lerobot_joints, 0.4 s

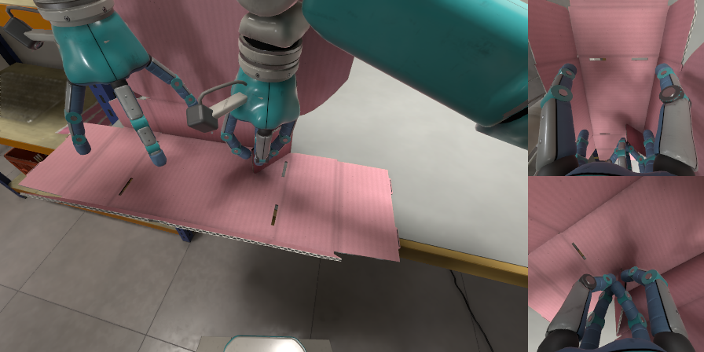R joints 43 4 -49 85 37 -101 61, 396 14 844, 2 9 -100, 100 6 2, 0, tips 0 -10 123, 18 0 122, 0 -1 117, -8 0 126. L joints 91 46 -111 108 88 -51 -68, 404 169 885, 0 -4 -100, 83 55 -2, 126, tips 0 73 123, 73 0 123, 0 -72 123, -73 0 123. Torso joints 504. Base. Head 1 51. Camera 152 2 1092, 63 2 -78, 2 -100 0
{"right_j1.pos": 43.2, "right_j2.pos": 3.7, "right_j3.pos": -48.6, "right_j4.pos": 85.0, "right_j5.pos": 37.3, "right_j6.pos": -100.7, "right_j7.pos": 60.7, "right_grip.pos": 0, "right_thumb_x.pos": 0.0, "right_thumb_y.pos": -9.6, "right_thumb_z.pos": 122.9, "right_index_x.pos": 17.8, "right_index_y.pos": 0.0, "right_index_z.pos": 121.6, "right_middle_x.pos": 0.0, "right_middle_y.pos": -0.9, "right_middle_z.pos": 117.2, "right_ring_x.pos": -7.9, "right_ring_y.pos": 0.0, "right_ring_z.pos": 125.9, "left_j1.pos": 91.0, "left_j2.pos": 45.9, "left_j3.pos": -110.5, "left_j4.pos": 107.9, "left_j5.pos": 88.1, "left_j6.pos": -51.4, "left_j7.pos": -68.2, "left_grip.pos": 100, "left_thumb_x.pos": 0.0, "left_thumb_y.pos": 72.8, "left_thumb_z.pos": 123.0, "left_index_x.pos": 72.8, "left_index_y.pos": 0.0, "left_index_z.pos": 123.0, "left_middle_x.pos": 0.0, "left_middle_y.pos": -72.4, "left_middle_z.pos": 123.3, "left_ring_x.pos": -72.5, "left_ring_y.pos": 0.0, "left_ring_z.pos": 123.1, "t1.pos": 504.0, "forward.pos": 0.0, "left.pos": 0.0, "turn_left.pos": 0.0, "pan.pos": 1.4, "tilt.pos": 51.0}

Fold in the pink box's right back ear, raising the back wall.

{"right_j1.pos": 42.9, "right_j2.pos": 3.7, "right_j3.pos": -48.8, "right_j4.pos": 84.0, "right_j5.pos": 37.3, "right_j6.pos": -100.1, "right_j7.pos": 60.3, "right_grip.pos": 0, "right_thumb_x.pos": 0.0, "right_thumb_y.pos": -6.4, "right_thumb_z.pos": 122.0, "right_index_x.pos": 17.8, "right_index_y.pos": 0.0, "right_index_z.pos": 121.0, "right_middle_x.pos": 0.0, "right_middle_y.pos": 4.2, "right_middle_z.pos": 121.0, "right_ring_x.pos": 2.9, "right_ring_y.pos": 0.0, "right_ring_z.pos": 119.8, "left_j1.pos": 82.9, "left_j2.pos": 34.1, "left_j3.pos": -113.5, "left_j4.pos": 97.3, "left_j5.pos": 81.2, "left_j6.pos": -47.8, "left_j7.pos": -62.8, "left_grip.pos": 100, "left_thumb_x.pos": 0.0, "left_thumb_y.pos": 72.8, "left_thumb_z.pos": 122.7, "left_index_x.pos": 72.2, "left_index_y.pos": 0.0, "left_index_z.pos": 122.8, "left_middle_x.pos": 0.0, "left_middle_y.pos": -72.4, "left_middle_z.pos": 123.2, "left_ring_x.pos": -72.9, "left_ring_y.pos": 0.0, "left_ring_z.pos": 122.5, "t1.pos": 506.7, "forward.pos": 0.1, "left.pos": 0.0, "turn_left.pos": 0.0, "pan.pos": 1.4, "tilt.pos": 50.9}
